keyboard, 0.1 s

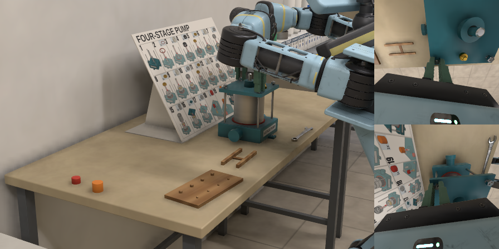R 192 449 1998, 1 100 0, 93 -1 -37, 12. L 238 450 1826, 0 100 -1, 72 1 69, 12. Base. Camera 638, 0 30 95, 100 0 0

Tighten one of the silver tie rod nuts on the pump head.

R> e13 x12 L> e13 x12
